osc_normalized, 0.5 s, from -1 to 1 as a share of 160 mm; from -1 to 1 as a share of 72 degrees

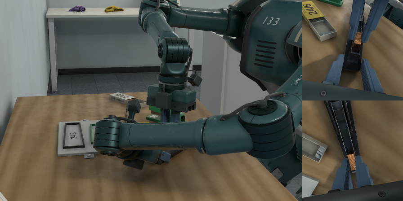R 378 96 49, 5 7 -100, -71 70 1, 12. L 411 130 16, -60 -62 -51, -72 70 0, 33. Base. Camera 613 1060 445, -18 -94 -29, -98 19 1

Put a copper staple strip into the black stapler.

[0.013, -0.008, -0.012, -0.006, 0.008, 0.000, 0.82, 0.000, 0.000, 0.000, 0.000, 0.000, 0.000, 0.64, 0.000, 0.000, 0.000]
